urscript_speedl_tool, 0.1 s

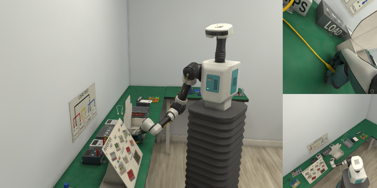R -38 923 1746, 8 98 16, -76 -4 65, 6, tips 17 31 107, 18 62 108, 6 43 74, -10 40 67, -21 40 60. Base. Camera 920, 0 30 96, 100 1 0

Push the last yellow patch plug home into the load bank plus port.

speedl(in_tool([0.000, 0.000, 0.000, 0.00, 0.00, 0.00]), a=5)
rq_move(249)
set_thumb([0.000, 0.000, 0.000])
set_index([0.002, -0.025, 0.000])
set_middle([0.000, 0.000, 0.000])
set_ring([0.000, 0.000, 0.000])
set_little([0.000, 0.000, 0.000])
set_base([0.000, 0.000, 0.00])
